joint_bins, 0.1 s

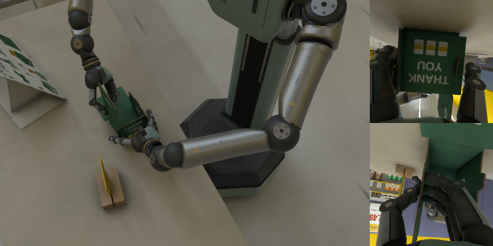R joints 87 67 -119 105 -13 21 -45, 535 -189 84, 27 77 -58, -96 17 -22, 0, tips 0 -25 143, 23 -4 144, 0 -9 142, -23 -12 140. L joints 64 22 -82 70 -49 33 -58, 536 -88 63, -23 -84 -49, 97 -26 -1, 126, tips 0 76 145, 23 -74 147, 0 -74 147, -23 -74 147. Torso joints 730. Camera 937 495 1198, -40 -35 -85, -66 75 0

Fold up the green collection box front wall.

128 128 128 128 128 128 128 0 128 128 128 128 128 128 128 128 128 128 128 128 128 128 128 128 128 128 128 255 128 128 128 128 128 128 128 128 128 128 128 128 128
